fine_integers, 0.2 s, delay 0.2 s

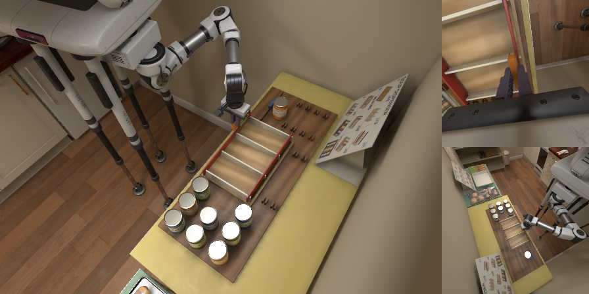R 598 0 152, 1 1 -100, -98 18 0, 11. Base. Camera 905 -682 1093, -28 48 -83, 91 42 -6
59785,-44,15228,-19993,24103,37,1055,0,0,0

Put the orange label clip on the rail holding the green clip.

58293,-5393,12437,-20013,24143,-1,0,0,-2,0
